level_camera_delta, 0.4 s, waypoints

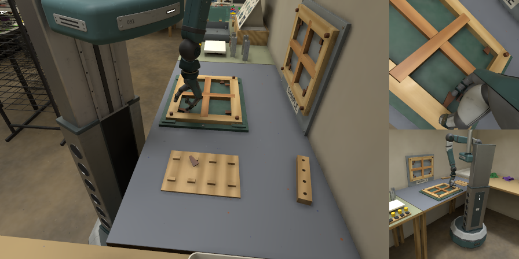R -45 519 836, -60 80 6, 80 60 -8, 29, tips 15 17 125, 16 77 126, 6 44 74. Base. Camera 1366, 1 62 79, 100 -1 0

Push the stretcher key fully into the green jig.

R505504499500500500498t500500500i499498499m500500499 B500500500
